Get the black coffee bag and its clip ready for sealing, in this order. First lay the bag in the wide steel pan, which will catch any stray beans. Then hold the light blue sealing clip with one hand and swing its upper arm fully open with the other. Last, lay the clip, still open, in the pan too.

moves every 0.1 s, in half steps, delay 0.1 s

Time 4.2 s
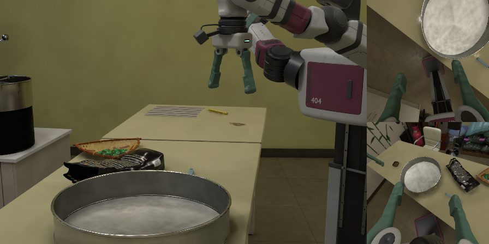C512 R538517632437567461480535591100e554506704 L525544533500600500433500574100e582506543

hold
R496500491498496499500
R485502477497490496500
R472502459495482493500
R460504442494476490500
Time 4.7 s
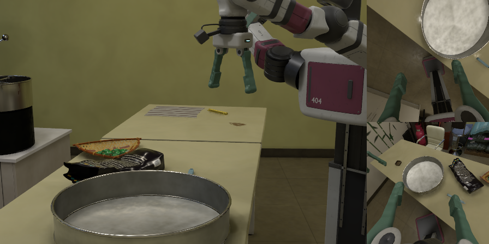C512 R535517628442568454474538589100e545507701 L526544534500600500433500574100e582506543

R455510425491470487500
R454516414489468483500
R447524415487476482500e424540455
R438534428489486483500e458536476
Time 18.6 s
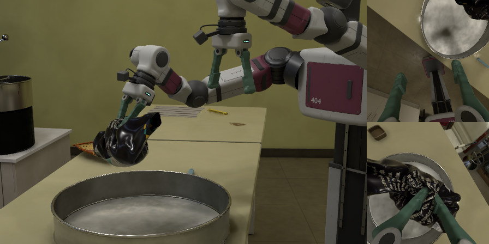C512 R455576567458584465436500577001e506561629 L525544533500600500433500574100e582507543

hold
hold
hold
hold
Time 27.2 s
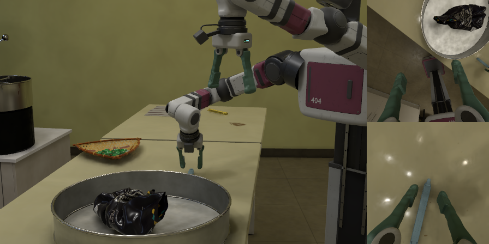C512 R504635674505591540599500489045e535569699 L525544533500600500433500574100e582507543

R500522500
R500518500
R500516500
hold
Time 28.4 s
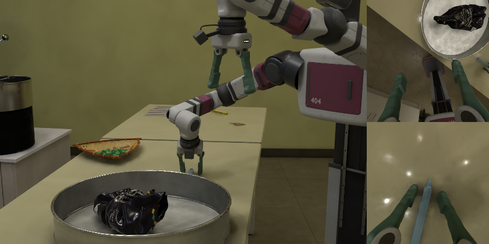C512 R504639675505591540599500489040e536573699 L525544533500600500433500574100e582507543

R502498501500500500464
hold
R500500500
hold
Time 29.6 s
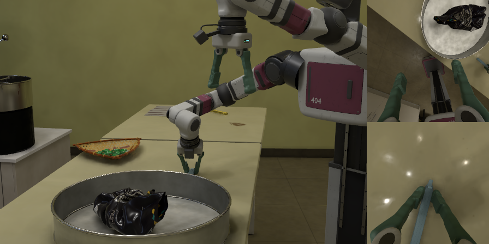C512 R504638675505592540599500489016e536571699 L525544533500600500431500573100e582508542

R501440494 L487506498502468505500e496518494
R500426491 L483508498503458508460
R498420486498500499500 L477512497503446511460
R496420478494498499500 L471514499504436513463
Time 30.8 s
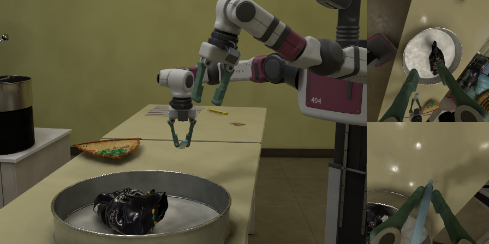C512 R494606639499600497599501513016e522557692 L510551534470595502424478439041e579529535

R480468393461474507500 L483508507533424515500
R484462395461474507500 L487508509536426514500
R487458399462476508500 L488506510538428513500
R489452402461476510500 L490504511541428512500
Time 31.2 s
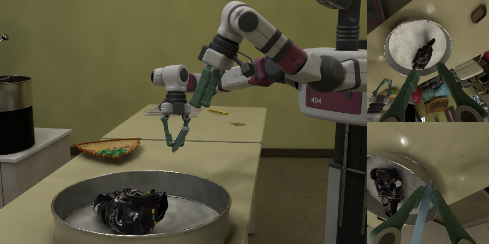C512 R490599616499595468594512531016e517564682 L506553536457590505473493404041e580538533

R493446404463474510500 L492504512544430511500
R499444405465474511500 L492504512546432512500
R503440407465474511500 L495502511546434510500
R504436412465476511500 L498502513549436509500
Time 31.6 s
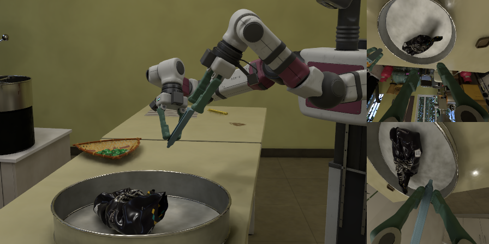C512 R489588597500584446587527542016e514568674 L504554538447584508519521404041e580545532

R510432415467476512500 L500500513554436509500
R514428420467476512500 L502500514556438509500
R516426421467476512500 L504498513557440507500
R517428423469476511500 L504496513558442505500
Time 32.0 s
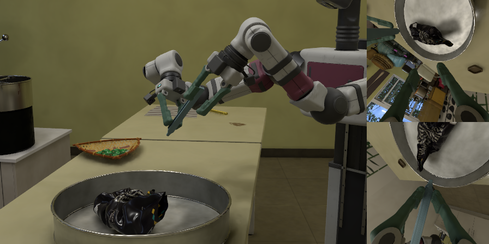C512 R491571576507566425573548549016e509570658 L504554541435575512559560446041e583556532

R516432429472478511500 L506496514561444504500
R515442440475482510500 L509496513563448505500
R510458458480488508500 L512496513558454505500
R506472474488492505500 L512496513553460502500
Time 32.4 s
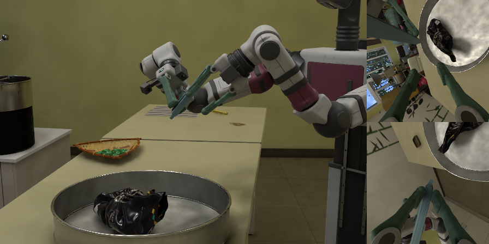C512 R494557561515551415561563549016e508569646 L506553544426565516567574505041e585564532

R504484488494496504500 L510496512544468502500
L506496510535476502500
L504498506524484501500
R500502500 L503498504516490499500
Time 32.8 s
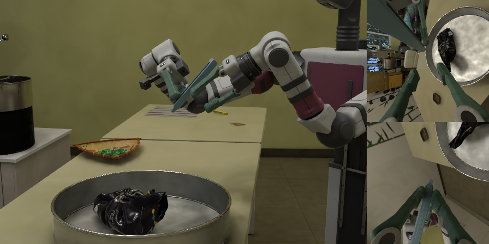C512 R495554559516548414558566547016e508569644 L508552547421558518560568542041e587568533

L502500501507494499500
hold
hold
hold
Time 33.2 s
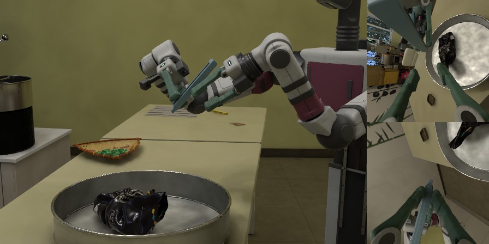C512 R495555559516548414558566547016e508569644 L508552547420558518558566547041e587569533

L490498515
L479500528
L474500534
L475500532
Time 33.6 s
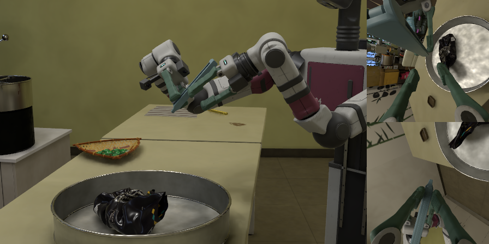C512 R495555559516548414558566547016e508569644 L504552552420558518559566547041e584568537

L479498528
L485498521
L487498516
L488500514
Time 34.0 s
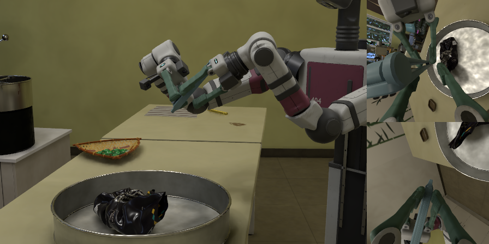C512 R495555559516548414558566547016e508569644 L500552557420558518559566547041e582566541

L493500510
hold
hold
L503498499500500500460
L503500499500500500460
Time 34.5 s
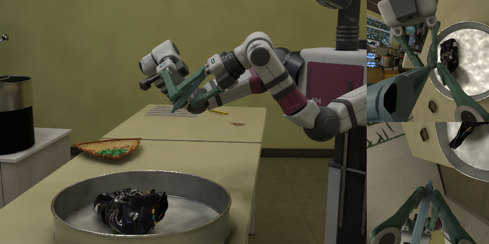C512 R495555559516548414558566547016e508569644 L499552558420558518558566547041e581566542

L500500500500500500460
hold
L500498500500500500462
hold
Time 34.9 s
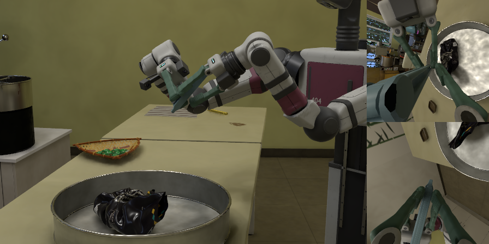C512 R495555559516548414558566547016e508569644 L499552558420558518559566547030e581566542

hold
hold
hold
hold
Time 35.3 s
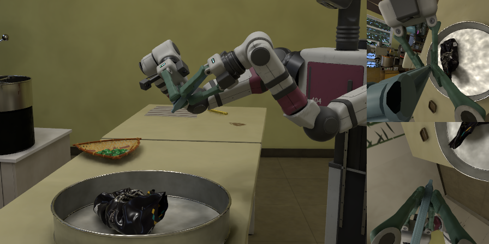C512 R495555559516548414558566547016e508569644 L499552558420558518558566547017e581566542

L502500501
hold
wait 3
R498498504
R496496507
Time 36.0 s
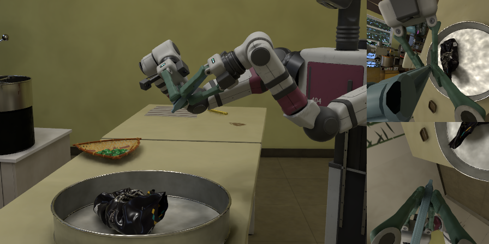C512 R495555559516548414558566548016e508569644 L499552558420558518558566547017e581566542

R495496511500502500500
R493496514
R492494516
R491494518502502501500
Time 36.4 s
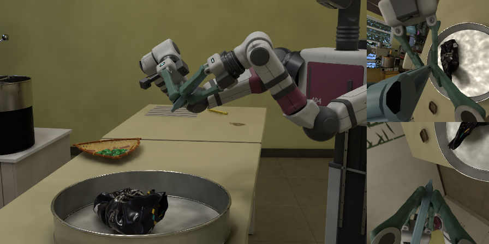C512 R494554561515548414558566547016e507568646 L499551559420557519558566547017e581566542

R494492517
R495492515
R494490520500500500500
R494488524501502503500
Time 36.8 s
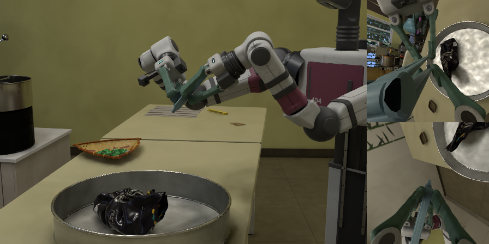C512 R492553565514549414559566547016e507566650 L499552558420558517558566547017e581566542

R493482532501502503500
R495476540501502503500
R499468547501502503500
R502460553503502504500
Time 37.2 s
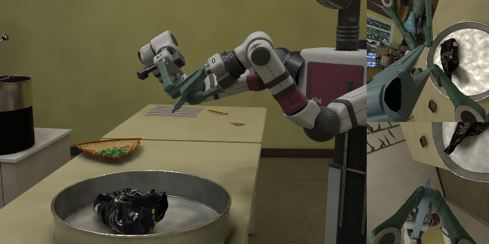C512 R491549572511551415559566547016e506560658 L499552558420558518558566547017e581566542

R510452555504502502500
R517448551502502501500
R524446546501502503500
R529446540503502504500
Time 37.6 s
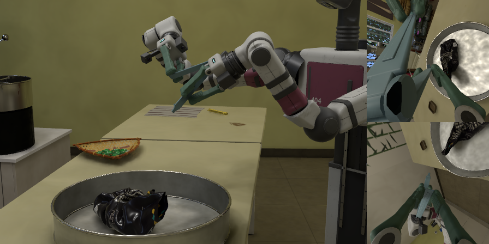C512 R493538584507554416559566547016e507549670 L499552558420558518558566547017e581566542

R535444533504504502500
R540444527504504502500 L499500497
R545448518503502504500 L501500498498498499500
R546452510501502503500
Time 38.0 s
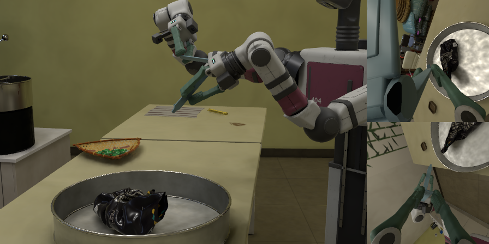C512 R500526592503557418558566547016e510537676 L499552558420558518559566547017e582566542

R547456504502502501500
R545462500502502501500
R539470495502502501500
R534474490502502501500
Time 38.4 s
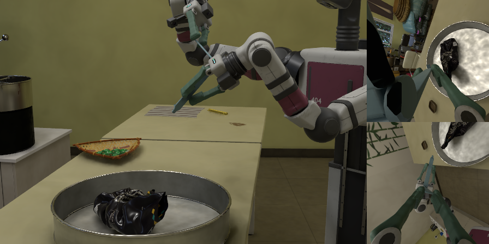C512 R509518593500558418558566547016e509532675 L499552558420558518558566547017e582566542

R528480489502500501500
R521486490502500501500
R515492492 L499498502
R512494495
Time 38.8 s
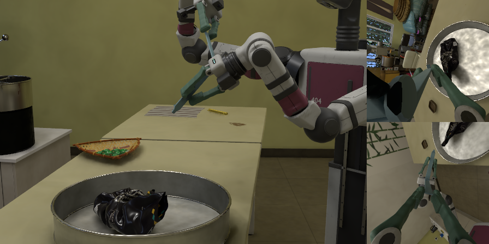C512 R516512592498560420558566547016e506530665 L499552557420557518558566547017e582566542

R506498496
hold
hold
L500500500499498497525
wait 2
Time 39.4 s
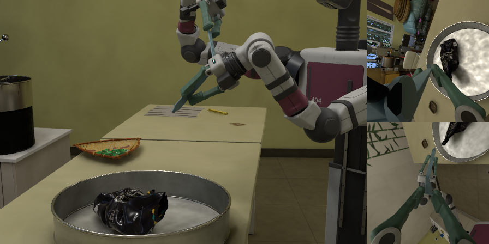C512 R517512591498560420559566547016e506529664 L499552558420557518558566547017e582566542

hold
hold
hold
hold
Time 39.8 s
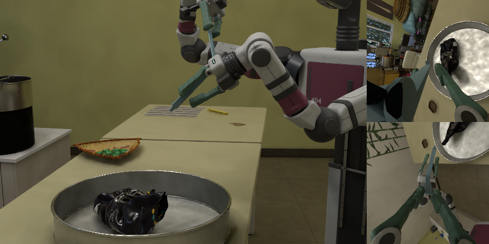C512 R517512591498559419558566547016e506530665 L499552557420558518558566547040e582566542

hold
L501498498
L511502483
L521506463
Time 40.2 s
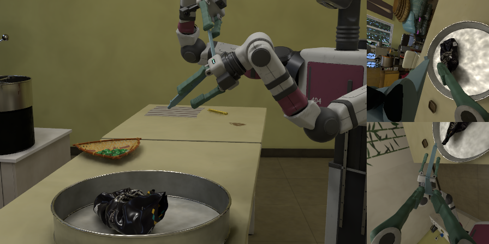C512 R517512591498559419558566547016e506530665 L499552557420558518558566547042e582566542

L534510446
L547508434
L561498428
R500500500501500503500 L573490427
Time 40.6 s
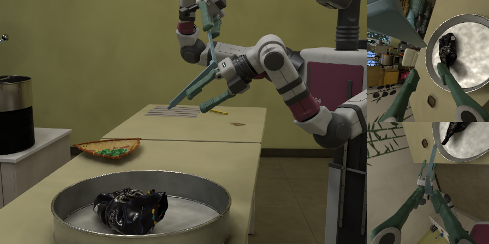C512 R517512591499559420558566547016e506530664 L508553545420558517558566547042e589569530

R496506500503494508500 L577486429
R491516500503486515500 L578486430
R481528497505478525500 L578486427
R475536496505470534500 L578486427
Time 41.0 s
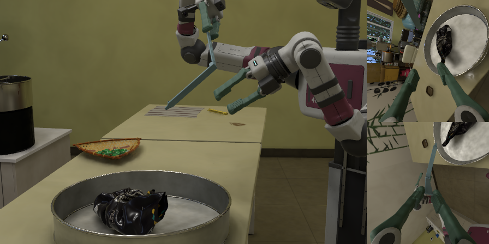C512 R515515591499561421549570553016e506532665 L525550529420558517558566547042e603568514

R469548495507460544500 L577486429
R465560498509452549500 L577486429
R464570500507448553500 L578484427
R462574503506446555500 L575486428
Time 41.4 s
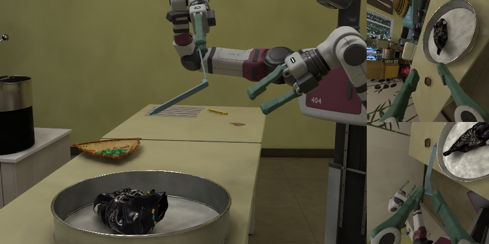C512 R508527590504565424504576565016e506540667 L543547513421558517559566547042e622563501

R465576507506442555500 L572486433
R468580510506440555500 L564488441
R469582513504440554500 L545492456
R471584517503440551500 L528494472
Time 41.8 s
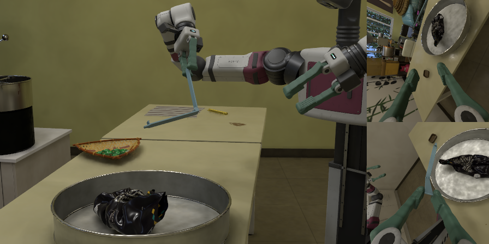C512 R501542591508570429453566559016e507546670 L556545500421558518559566547042e636559497

R476586521501440550500 L514496487
R478588525501438550500
R483588529500436549500
R488588532499434547500
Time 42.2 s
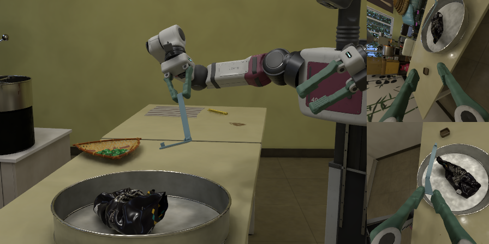C512 R495564596513575435408534521016e511557676 L560544496421558518559566547042e640558496

R492586534499438542500
R494582533499446538500
R497584523498460526500
R500586513498476517500
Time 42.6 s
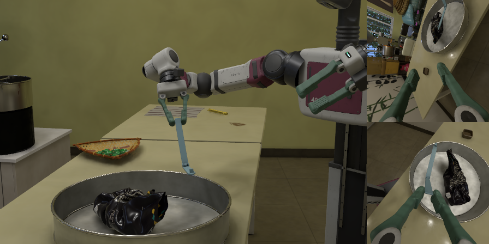C512 R493583603517578440402505479016e516565680 L560544496421558518559566547042e640558496

R499586506500488509500
R500582504
R501570503
R500554500
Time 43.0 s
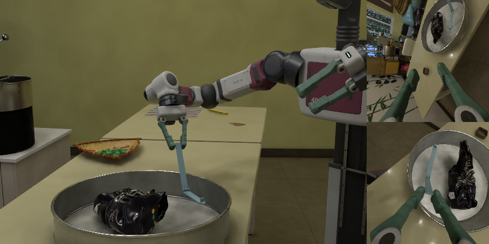C512 R493600605518579441404500470016e520573680 L560544496421558517559566547042e640558496

R500538500
R500526500
R500520500
R500516500
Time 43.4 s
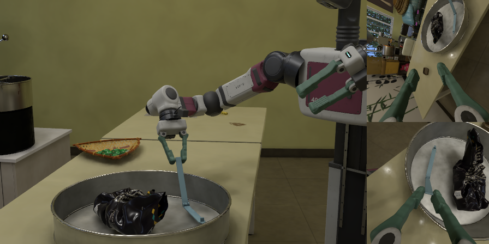C512 R493610605518579442404500471016e523579679 L560544496421558517559566547042e640558496

hold
R500502500
hold
hold
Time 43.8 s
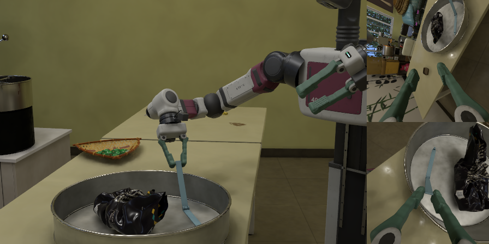C512 R493612605518579442404500471016e523580679 L560544496421558517559566547042e640558496

R500500500500500500534
hold
hold
hold
hold
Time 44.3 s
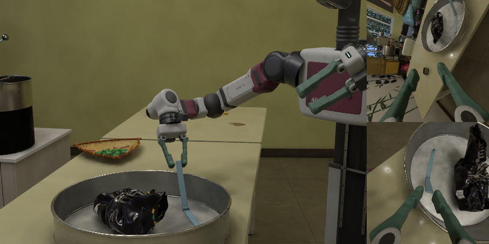C512 R493612605518579442404500471025e523580679 L560544496421558517559566547042e640558496

hold
hold
hold
R501496503
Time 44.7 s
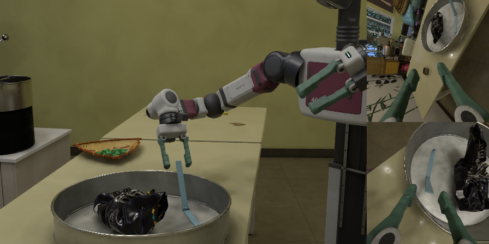C512 R493612605518579442404500471050e523580679 L560544496421558517559566547042e640558496

R498484508
R496470516
R494458521
R494450526
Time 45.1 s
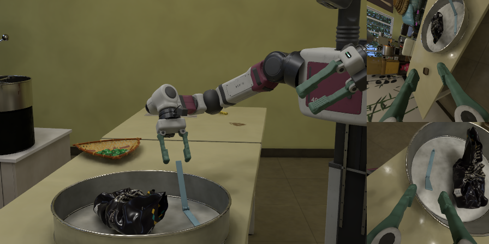C512 R492607607518579442404500471050e523577681 L560544496421558517559566547042e640558496

R492440529
R491432531
R492432529
R494438526
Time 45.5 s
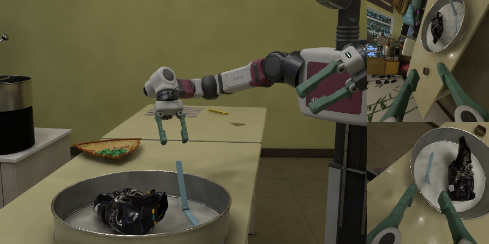C512 R490591614518579442404500471050e520561688 L560544496421558517559566547042e640558496

R494454520
R495470513
R496484507
hold
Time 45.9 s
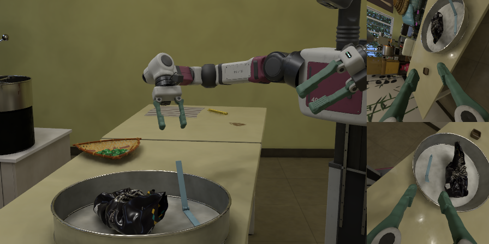C512 R489584618518579442404500471050e520555691 L560544496421558517559566547042e640558496

hold
hold
hold
hold
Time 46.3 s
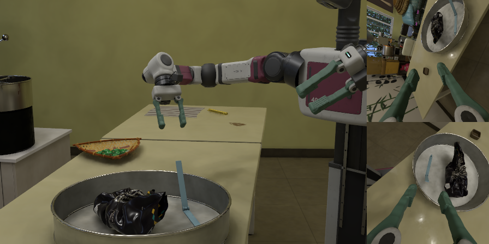C512 R489584618518579442404500471050e520554691 L560544496421558517559566547042e640558496

hold
hold
hold
hold
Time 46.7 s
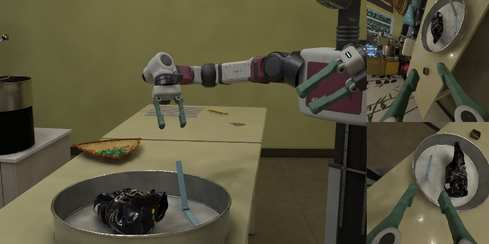C512 R489584618518579442404500471050e520554691 L560544496421558517559566547042e640558496

done
